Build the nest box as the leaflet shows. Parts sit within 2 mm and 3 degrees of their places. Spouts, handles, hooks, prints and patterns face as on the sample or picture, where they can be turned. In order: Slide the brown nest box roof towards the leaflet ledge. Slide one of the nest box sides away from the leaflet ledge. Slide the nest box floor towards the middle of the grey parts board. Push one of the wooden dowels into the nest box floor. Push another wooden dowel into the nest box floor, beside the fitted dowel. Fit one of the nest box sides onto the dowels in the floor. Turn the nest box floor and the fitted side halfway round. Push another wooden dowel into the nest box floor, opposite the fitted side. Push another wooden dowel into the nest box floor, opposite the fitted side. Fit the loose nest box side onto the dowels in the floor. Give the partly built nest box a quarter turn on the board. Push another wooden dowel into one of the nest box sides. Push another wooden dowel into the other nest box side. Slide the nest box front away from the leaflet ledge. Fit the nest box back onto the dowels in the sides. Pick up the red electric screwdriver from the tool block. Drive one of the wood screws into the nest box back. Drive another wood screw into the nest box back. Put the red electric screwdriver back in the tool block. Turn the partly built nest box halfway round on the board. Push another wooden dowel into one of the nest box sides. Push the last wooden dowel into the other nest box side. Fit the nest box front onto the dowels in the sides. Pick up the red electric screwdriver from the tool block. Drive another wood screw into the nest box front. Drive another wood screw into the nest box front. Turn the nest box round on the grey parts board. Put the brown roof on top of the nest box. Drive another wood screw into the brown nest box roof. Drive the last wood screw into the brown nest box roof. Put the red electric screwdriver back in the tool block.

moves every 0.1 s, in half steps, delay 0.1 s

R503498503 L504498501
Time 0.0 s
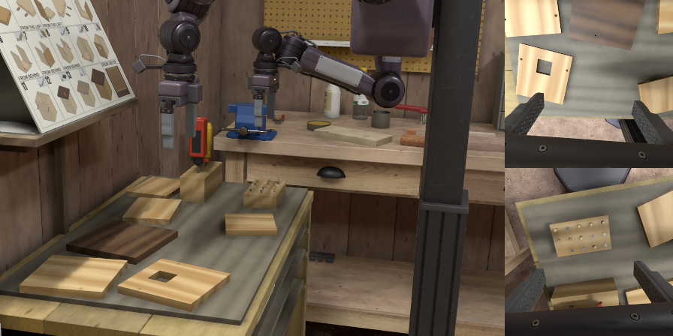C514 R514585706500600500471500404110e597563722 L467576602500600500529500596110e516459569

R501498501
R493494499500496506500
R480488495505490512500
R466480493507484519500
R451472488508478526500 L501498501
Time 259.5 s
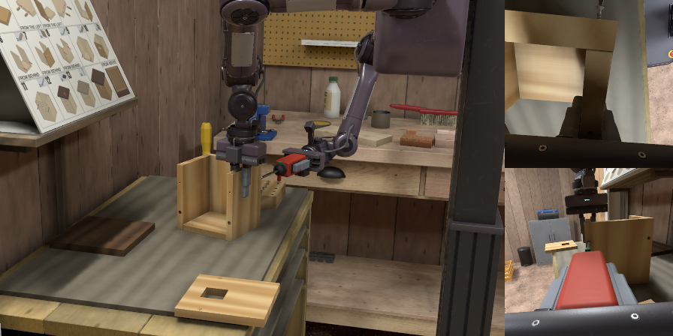C514 R528612691450498413413498550042e594539749 L499617639499600498587500451016e500501582

R483496466
R483496466
R483496466
R483496466
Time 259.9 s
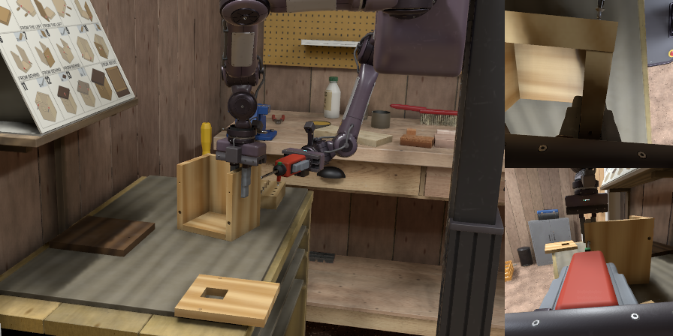C514 R528612690450498413413498550042e594539749 L498617639499600498587500450016e500501582

R483496466
R483496466
R484496464
hold
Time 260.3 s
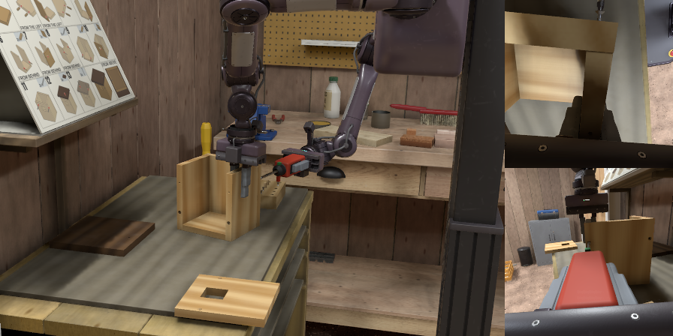C514 R527612690450498413413498550042e594539748 L498617639499600498587500450016e500501582

R483496466
R483496466
hold
R483496466
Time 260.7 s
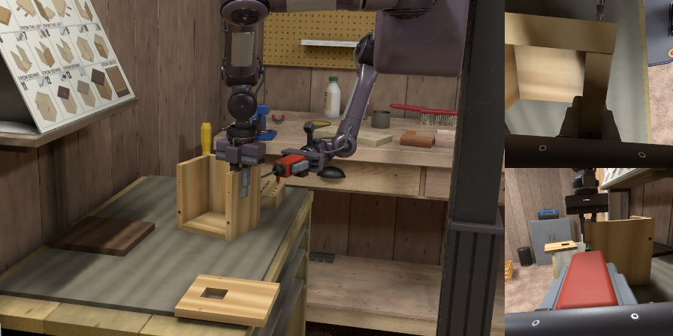C514 R527612689450498413413498550042e593539748 L498617639499600498587500450016e500501582

hold
R484496464
hold
hold
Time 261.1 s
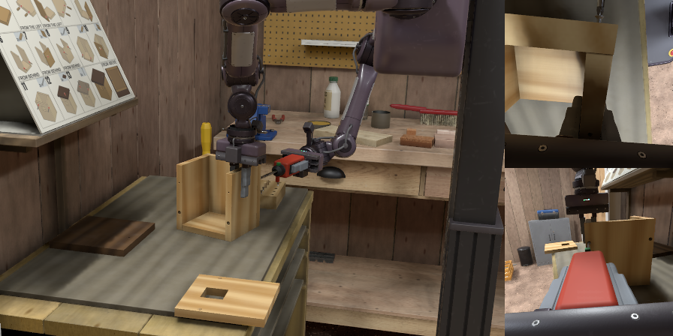C514 R527612689450498413413498550042e593539748 L498617639499600498587500450016e500500583

R483494466
hold
hold
R485496465
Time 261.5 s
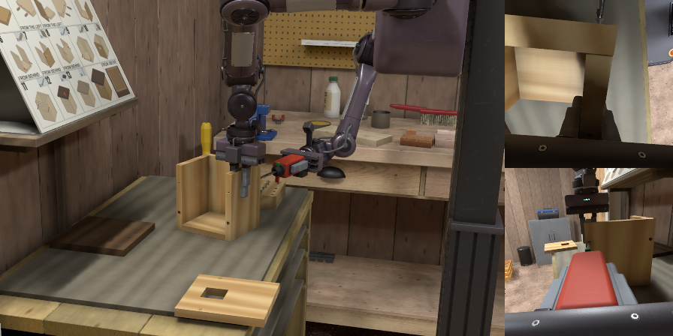C514 R527612689451498413413498549042e593539748 L498617639499600498587500450016e500500583

R485496465
R484496464
hold
hold
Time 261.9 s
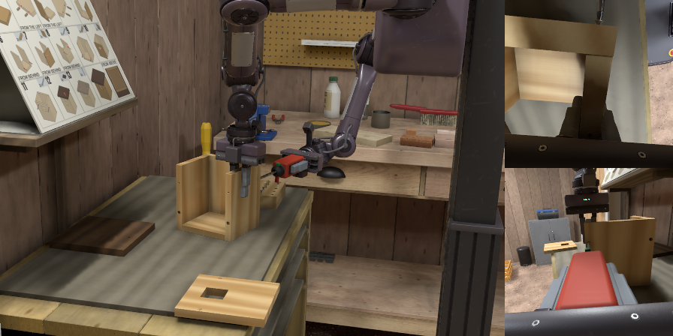C514 R526612688450498413413498550042e593539748 L498617639499600498587500450016e500500583

hold
R484494464
L520500523
hold
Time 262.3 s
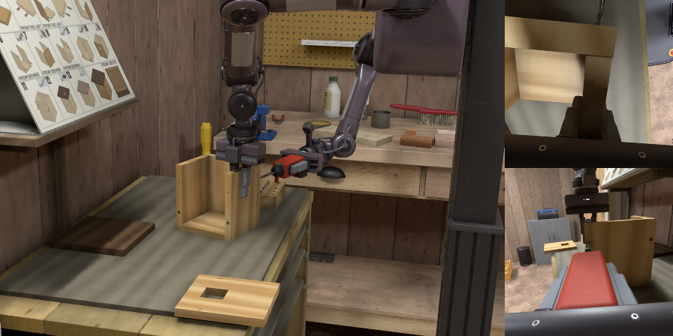C514 R526612688450498413413498550042e592539748 L498617639499600498587500450016e500500583

hold
R484496467
R484496467
hold
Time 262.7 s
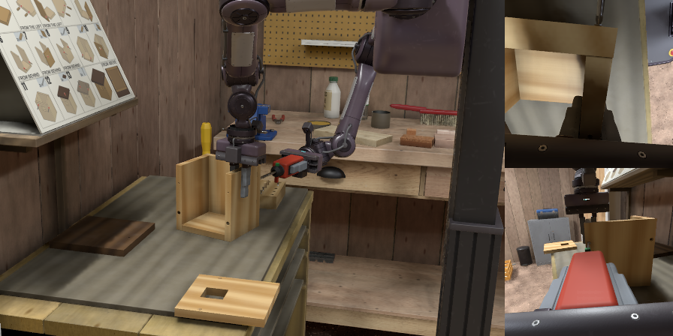C514 R526612688450498413413498550042e592539748 L498617639499600498587500450016e500500583

R485494465
L520500523
R484494467
R484494467 L520500526
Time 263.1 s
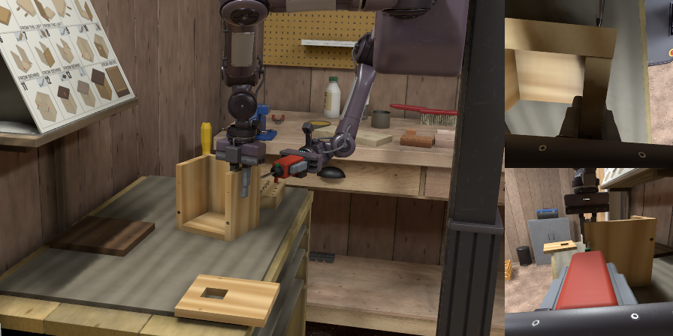C514 R526612687450498413413497550042e592539748 L498617639499600498587500450016e500501583

hold
hold
R484494467
hold
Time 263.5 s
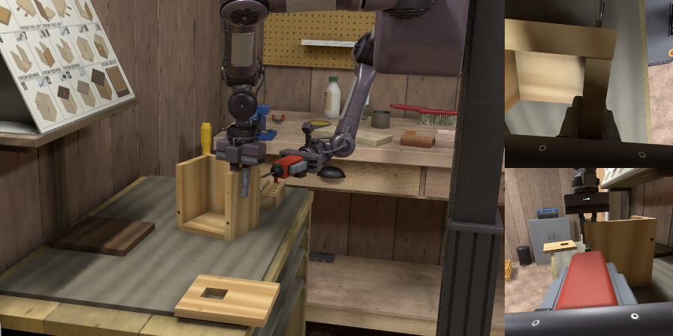C514 R526612687450498413413497550042e592539748 L498617640499600497587500450016e500501583

R485494465
hold
R485494465
L520500526
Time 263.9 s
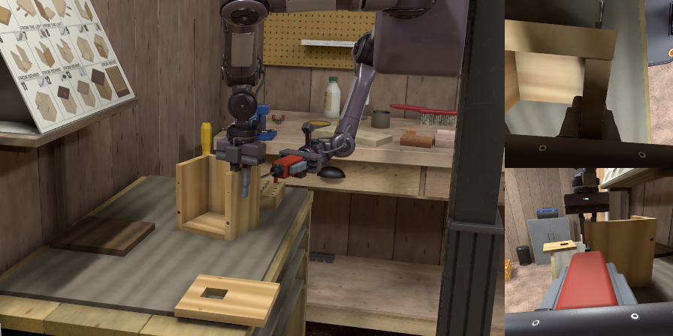C514 R526612687450498413413497550042e592539748 L498617640499600497587500450016e500501583

R484494467
hold
R485494465
R485494465
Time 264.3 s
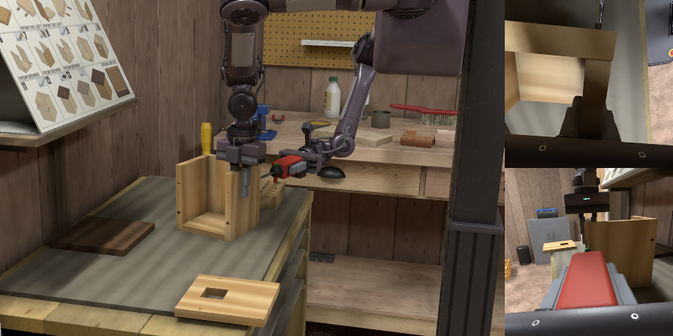C514 R525612687450498413413497550042e592539748 L498617640499600497587500450016e500501583

hold
L520498526
hold
R485494465
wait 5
L520498526
hold
hold
hold
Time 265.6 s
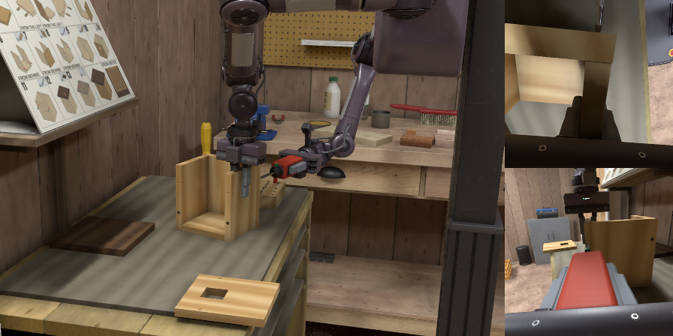C514 R525612686450498413413497550042e592539748 L498617640498600497587500450016e500501583

R484494467
hold
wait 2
R487492470 L520498523
R490492472 L518498519
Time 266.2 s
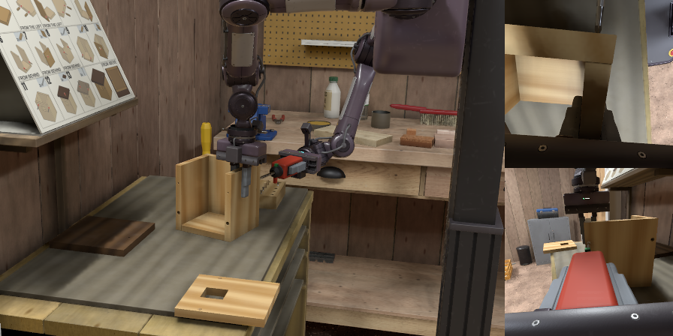C514 R525612686450499413413497550042e592539748 L498617640498600497587500450016e500501583

R493494481 L513498512
R498494490 L509498505
R506494503 L507498501
R512494514500500497500 L506498500505500497529
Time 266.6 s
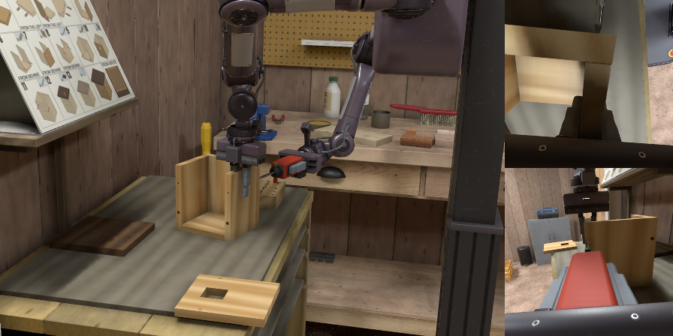C514 R525612687450499413413500550042e592539749 L499617640499600498587500450016e500501583

R513490528507502498500
R506484532515502495500 L504498498
R493474532526504489500 L504488498
R482466529536506484500 L501476496
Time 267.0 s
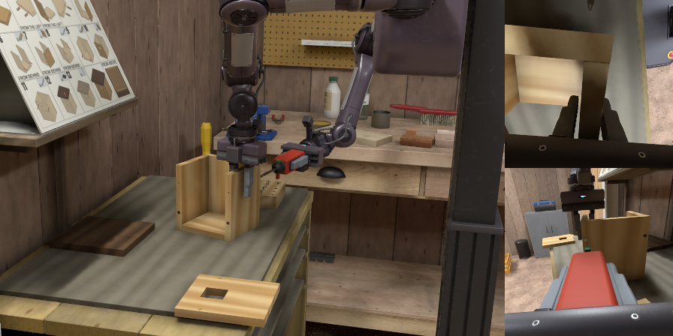C514 R526609693449511415414498552042e593527756 L499616640500600499587500450040e500500582

R477462522540504479500e525390544 L500458494
R478458515540502477500e544414529 L501442496
R479456505538500475500 L500432497
R480458498537498474500 L499430499
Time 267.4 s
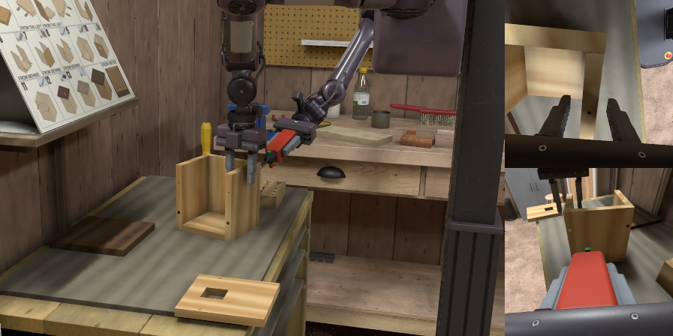C514 R521602698450540423415497553042e598510762 L499606640500600500587500450045e500495579

R478458491537496471500 L482440505
R479460487537496471500 L461454516
R484464485537494471500 L436470529
R486466485538494472500 L418484537
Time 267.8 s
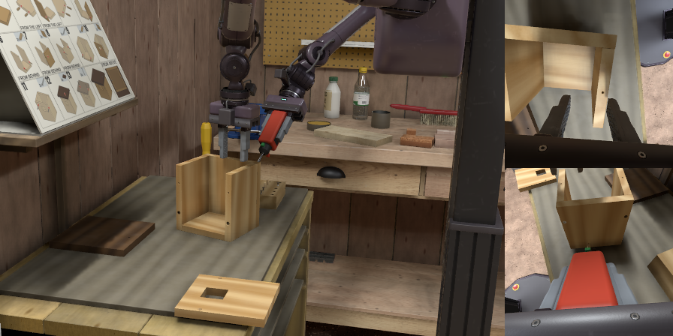C514 R516592696466573440413501550042e598499764 L490594644500600500587500450045e500488579

R489468488540496474500 L409490542e503498565
R492470488540498474500 L412494542
R495474490540498477500e399462471 L428502535
R495478493541500478500 L449512524
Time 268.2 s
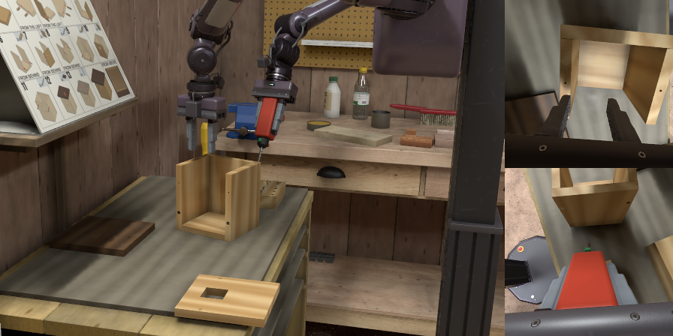C514 R514587694481590461412502548042e586495762 L473593652501600500587499450045e501488590

R497482497541500478500 L472518510501500501500
R496486499539502481500 L492518500
R496496499533502484500 L500510497
R500508497523502489500
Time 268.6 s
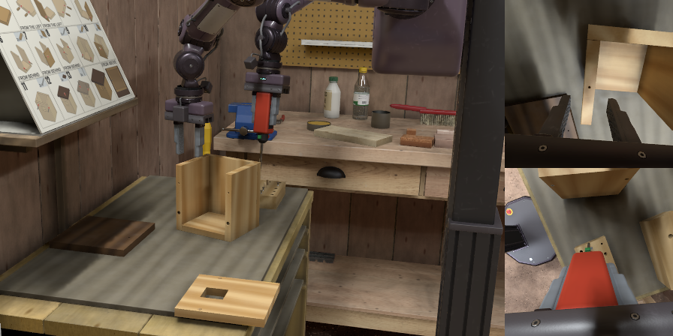C514 R513584695495599490413501549042e565487753 L467596655501600500587500450045e502492597

R503516500514502494500
R504516501
R504510498
hold
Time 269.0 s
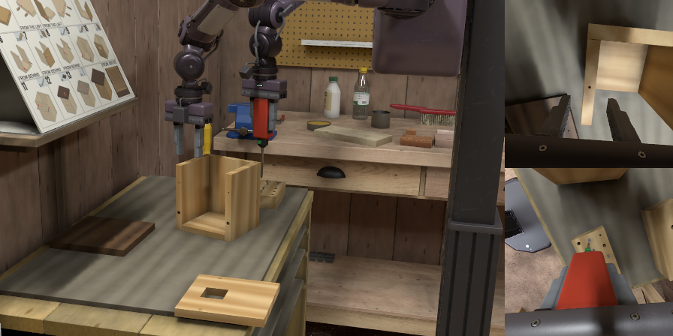C514 R513587695500600499413500550042e556487747 L467597655500600500587500450045e502492597

hold
hold
hold
hold
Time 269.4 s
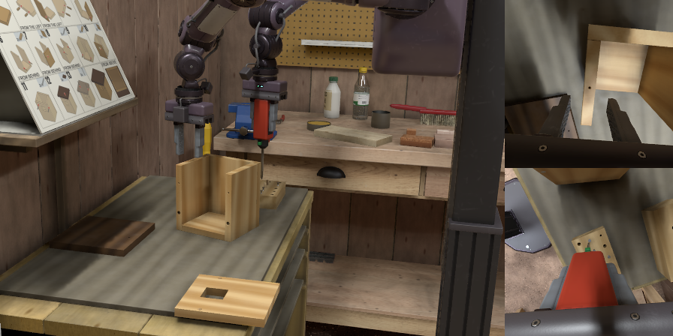C514 R513588695500600499413500550042e556487747 L467597655500600500587500450045e502492597

L504498496
hold
hold
L501498496
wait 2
R501500499
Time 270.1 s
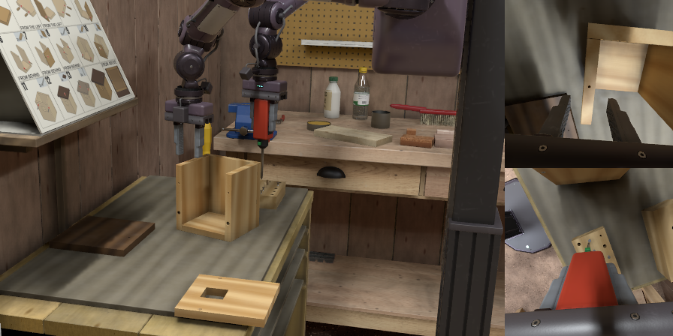C514 R513588695500600499413500550042e556487747 L467596655500600500587500450045e502492597

R501506499
R503512500
R504516501
R503514500
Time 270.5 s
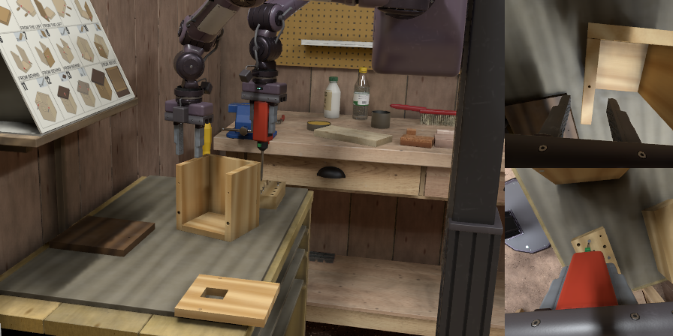C514 R512590695500600499413500550042e556488747 L467596655500600500587500450045e502492597

R501508499
R501502499
hold
hold
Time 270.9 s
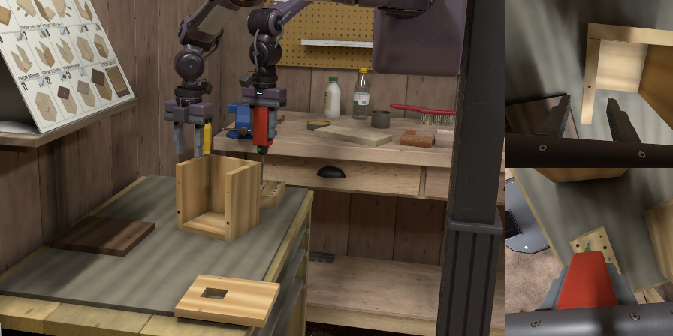C514 R512593696500600499413500550042e555490747 L467597655500600500587500450045e502492597

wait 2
R501500499 L504506498
R501504499 L504514498
R503510497 L503526500
R503516497 L503538500
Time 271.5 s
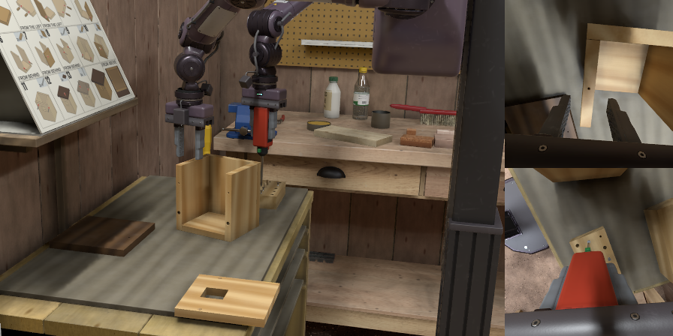C514 R512593696500600499413500550042e555490747 L467598655500600500587500450045e502493597

R503516497 L506548500
R503512497 L504550498
R504508498 L501548499
R504510498 L501544499
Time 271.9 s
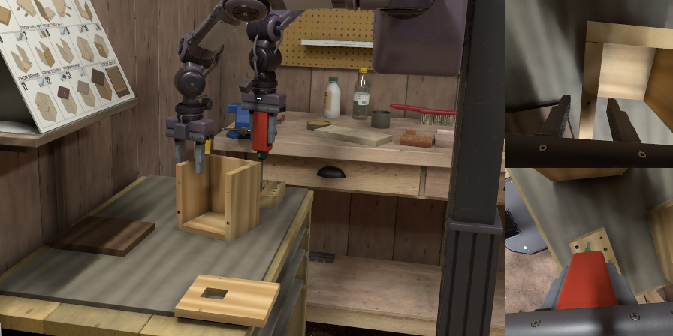C514 R512596696499600499413500550042e555492746 L468610655500600500587500450045e503502601

L501534499
L501522499500500500460
R501502499 L501510499500500500460
R503496500 L503502497500500500460
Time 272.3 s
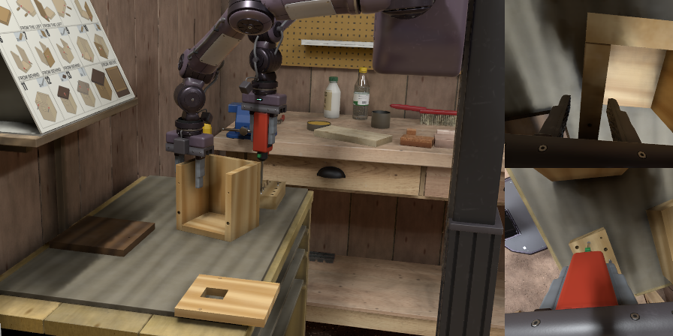C514 R512597696499600499413500549042e555492746 L468616655500600500587500450045e504506603

R504484498 L503498497500500500460
R503470497 L503496497500500500472
R503456497
R504450498
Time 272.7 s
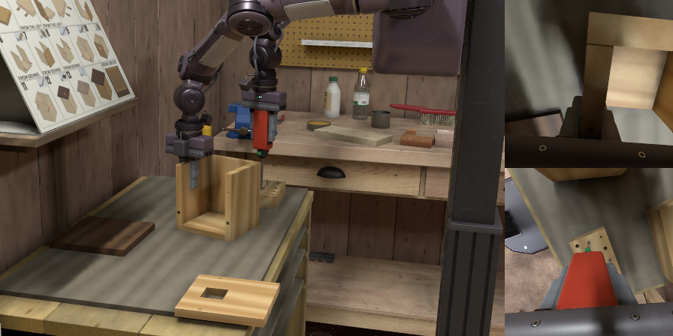C514 R512594696500600499413500550042e555491747 L467617656501600500587500450016e504506603

R501448499499498501500 L504496496500500500500
R503452500495498503500e518478510
R500464503486500506500e537488525
R502478507475500510500e559504537
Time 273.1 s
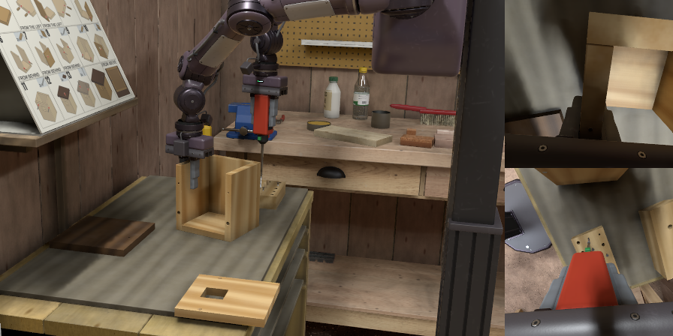C514 R513584696498600497413500549042e559486749 L467617656500600500587500450016e504506603

R502492513465500512500
R501500514460498515500
R499506516458498516500
R498508517457500518500
